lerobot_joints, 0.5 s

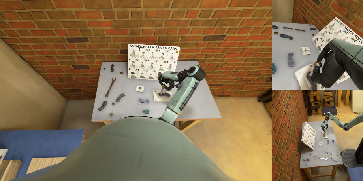R joints 33 25 94 41 -109 -52, 580 -167 1015, -9 13 -99, 78 63 1, 9, tips 23 36 128, 24 74 131, 8 54 76, -13 51 68. Torso joints 743. Base. Camera 99 3 1709, 53 3 -85, 5 -100 0
{"j1.pos": 33.5, "j2.pos": 25.1, "j3.pos": 93.8, "j4.pos": 41.1, "j5.pos": -108.7, "j6.pos": -52.2, "grip.pos": 8, "thumb_x.pos": 22.9, "thumb_y.pos": 36.0, "thumb_z.pos": 128.4, "index_x.pos": 23.7, "index_y.pos": 74.0, "index_z.pos": 130.6, "middle_x.pos": 8.0, "middle_y.pos": 54.1, "middle_z.pos": 76.1, "ring_x.pos": -13.5, "ring_y.pos": 51.3, "ring_z.pos": 67.8, "t1.pos": 743.3, "forward.pos": 0.0, "left.pos": 0.0, "turn_left.pos": 0.0}

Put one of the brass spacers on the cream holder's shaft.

{"j1.pos": 33.0, "j2.pos": 27.2, "j3.pos": 87.4, "j4.pos": 40.6, "j5.pos": -106.2, "j6.pos": -56.7, "grip.pos": 0, "thumb_x.pos": 22.7, "thumb_y.pos": 40.1, "thumb_z.pos": 126.9, "index_x.pos": 24.7, "index_y.pos": 68.5, "index_z.pos": 128.2, "middle_x.pos": 8.1, "middle_y.pos": 53.8, "middle_z.pos": 76.2, "ring_x.pos": -13.4, "ring_y.pos": 51.2, "ring_z.pos": 68.1, "t1.pos": 743.4, "forward.pos": 0.0, "left.pos": 0.0, "turn_left.pos": 0.0}
